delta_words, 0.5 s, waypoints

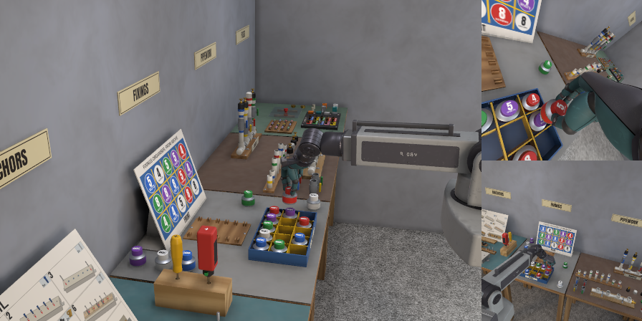R 159 713 1556, 0 100 0, -34 0 94, 25, tips 15 27 122, 23 66 123, 6 67 123, -8 29 65, -17 31 56. Base. Camera 1639, 0 36 93, 100 1 0

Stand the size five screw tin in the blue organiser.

R left 9 down 10 near 55 cw 34 close 15t501513496i499493499m500493498r500500499l501500502 B500500500
